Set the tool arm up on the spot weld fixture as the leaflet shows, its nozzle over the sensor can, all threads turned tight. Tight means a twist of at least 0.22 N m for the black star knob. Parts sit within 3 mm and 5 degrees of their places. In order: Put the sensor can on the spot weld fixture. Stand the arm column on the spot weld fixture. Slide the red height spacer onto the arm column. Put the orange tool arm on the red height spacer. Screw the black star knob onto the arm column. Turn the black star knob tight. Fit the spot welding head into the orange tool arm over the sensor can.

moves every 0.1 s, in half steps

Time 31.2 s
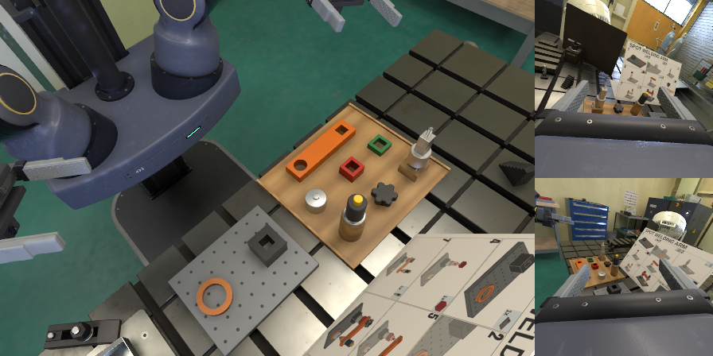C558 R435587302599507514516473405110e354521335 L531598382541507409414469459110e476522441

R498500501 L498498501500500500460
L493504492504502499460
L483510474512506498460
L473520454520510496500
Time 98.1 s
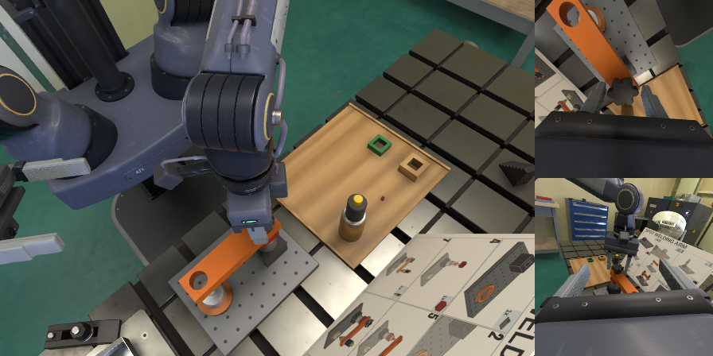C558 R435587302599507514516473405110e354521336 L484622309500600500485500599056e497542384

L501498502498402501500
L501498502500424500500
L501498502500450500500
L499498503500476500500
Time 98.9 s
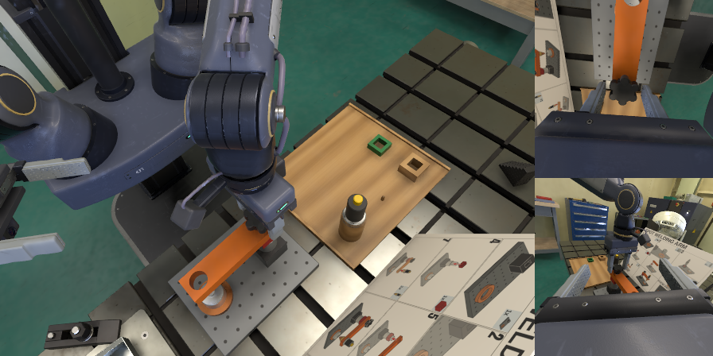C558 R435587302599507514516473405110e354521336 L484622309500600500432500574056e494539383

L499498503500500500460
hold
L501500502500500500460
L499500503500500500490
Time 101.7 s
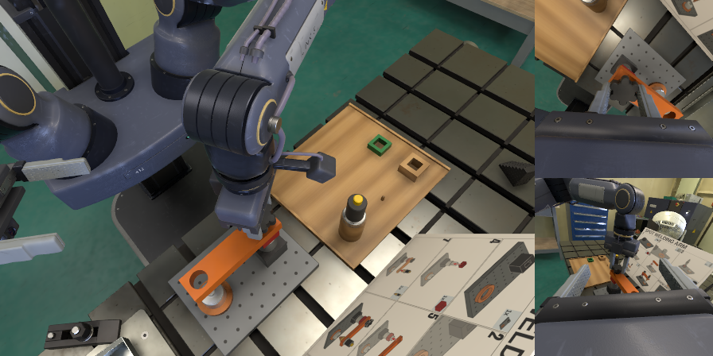C558 R435587302599507514516473405110e354521336 L484622309500600500465500406041e514564381

L501500504500610500500
L501500502502610499500
L501500502502598499500e506522492
L501500502500580500500
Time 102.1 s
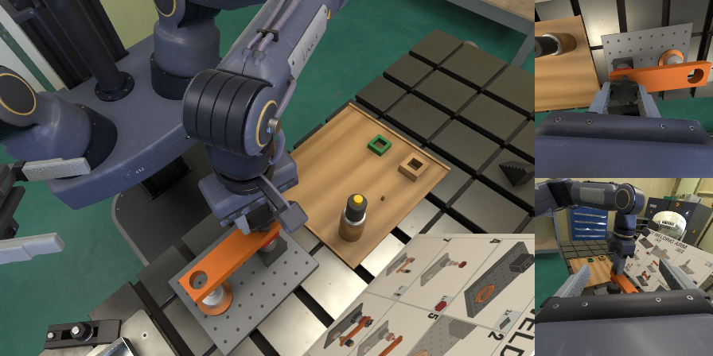C558 R435587302599507514516473405110e354521336 L484622309500600500410500457041e516568380

L501500504500550500500
L501500502500524500500
hold
hold
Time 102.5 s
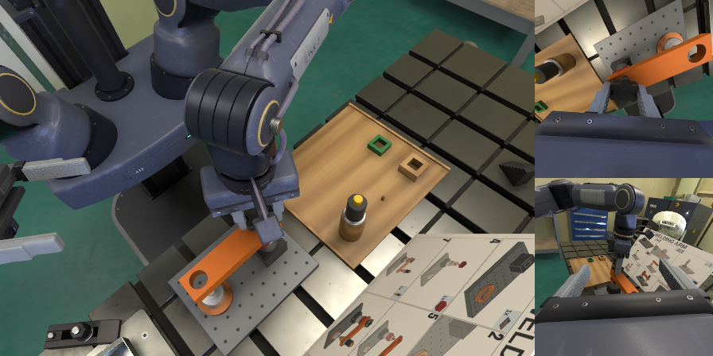C558 R435587302599507514516473405110e354521336 L484622309500600500402500479041e517570380

hold
L499500503500500500515
hold
hold
hold
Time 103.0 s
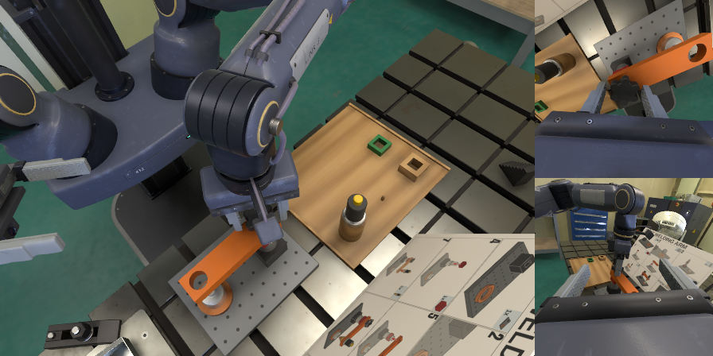C558 R435587302599507514516473405110e354521336 L484623309500600500402500479056e517570380

hold
hold
L501498502499488498500
L501498502499466498500
L499498503500438500500e498496501
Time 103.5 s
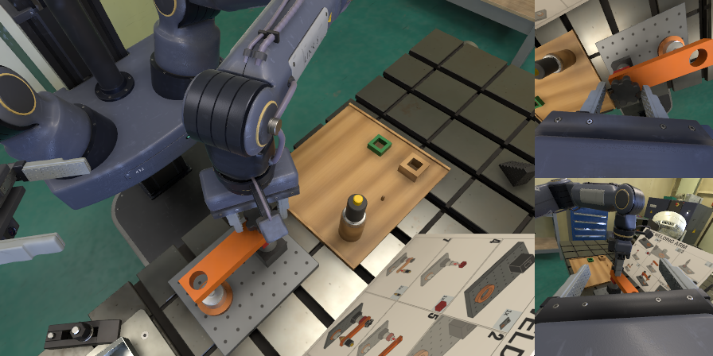C558 R435587302599507514516473405110e354521336 L484623309501600500405500469056e516569380

L499498503500410500500
L501500502500396500500
L501498502500390500500e491478505
L499498503498390501500
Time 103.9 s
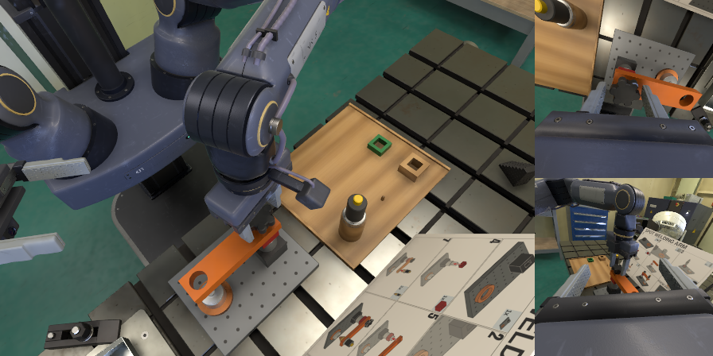C558 R435587302599507514516473405110e354521336 L484623309500600500448500414056e515565381

L499498503500388500500
L499498503500390500500e490478503
L500498500500390500500
L501498502500388500500
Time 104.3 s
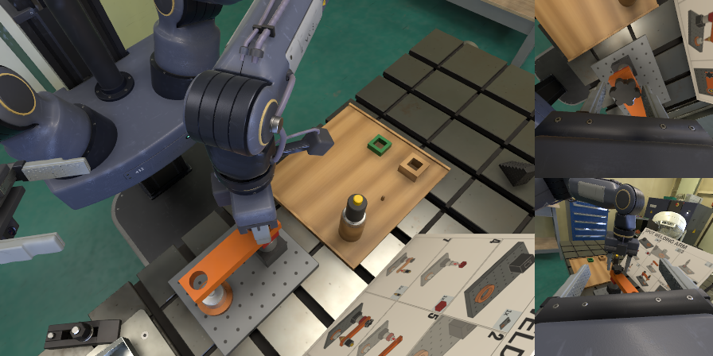C558 R435587302599507514516473405110e354521336 L484623309500600500526500403056e513560382

L499498503500388500500e487478504
L499498503500388500500
L499500503500388500500e486480502
L501498502500390500500
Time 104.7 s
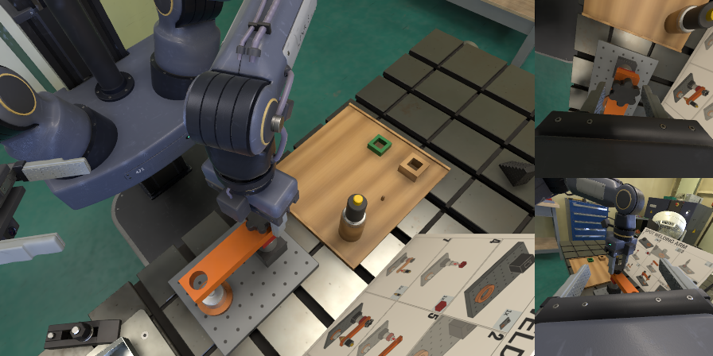C558 R435587302599507514516473405110e354521336 L484623309500600500588500452056e509555383

L501500502500390500500
L500498500500388500500e484478501
L499498503500388500500
L499498503500386500500e482480502
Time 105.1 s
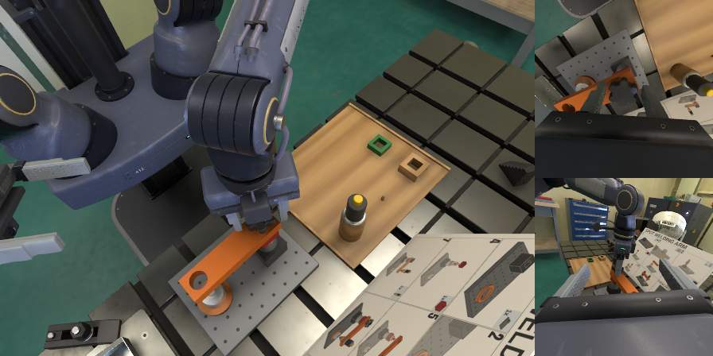C558 R435587302599507514516473405110e354521336 L484623309500600500595500530056e506550383

L499498503499390498500
L501498502500390500500
L501498502498390501500e482480502
L501498502500390500500
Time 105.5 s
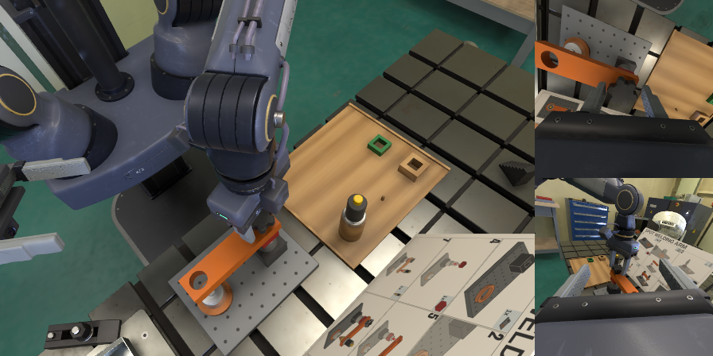C558 R435587302599507514516473405110e354521336 L484623309500600500544500590056e501546384

L499498503500390500500
L498498501500386500500e479482498
L499500503500386500500
L501498502499400498500
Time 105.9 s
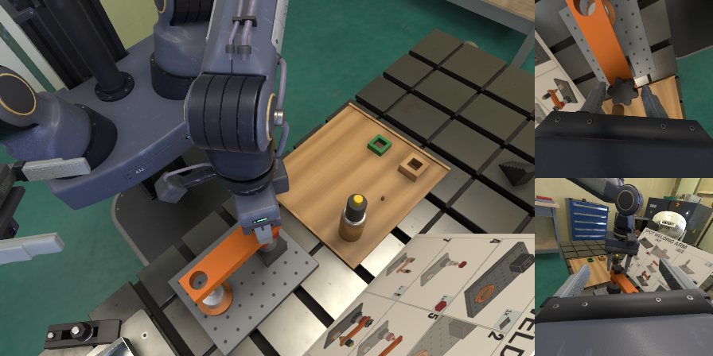C558 R435587302599507514516473405110e354521336 L484623309500600500466500594056e496542383

L501498502499424498500
L499498503498450501500
L501498502498476501500
hold
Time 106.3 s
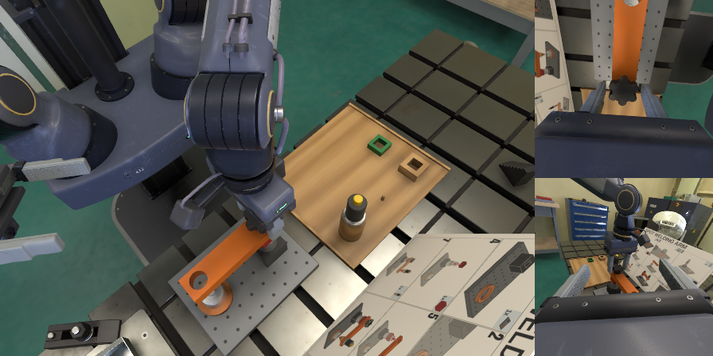C558 R435587302599507514516473405110e354521336 L484623309500600500432500574056e493539384

hold
L501500502500502500460
L499500503500502500460
L499498503500500500460
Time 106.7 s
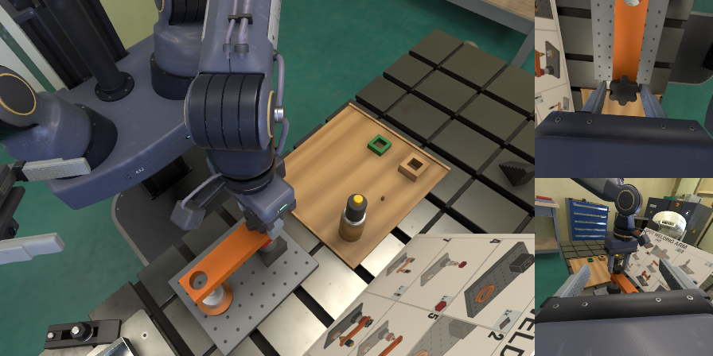C558 R435587302599507514516473405110e354521336 L484623309500600500433500574046e493539383

L499498503500500500460
L499498503500500500490
L499498503500500500490
L499498503500512500490
